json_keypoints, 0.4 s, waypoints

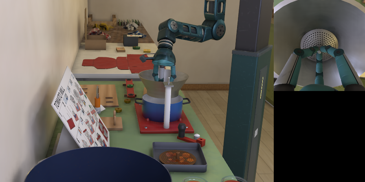R 154 294 903, 0 0 -100, 31 -95 0, 6, tips 0 -11 152, 10 6 152, -10 6 152. Base. Camera -557 1666 1356, 50 -82 -30, -85 -53 2
{"arm": {"points": [154.0, 293.8, 1022.6, 149.9, 306.9, 902.7, 158.0, 281.8, 902.5], "thumb": [0.0, -11.4, 152.0], "index": [9.9, 5.7, 152.2], "middle": [-10.1, 5.9, 152.0]}, "base": [0.0, 0.0, 0.000]}

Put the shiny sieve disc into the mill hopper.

{"arm": {"points": [154.1, 293.7, 1015.2, 150.9, 303.9, 895.3, 157.0, 284.8, 895.2], "thumb": [0.0, -0.4, 146.5], "index": [-3.6, -3.8, 143.6], "middle": [2.4, -3.2, 144.5]}}
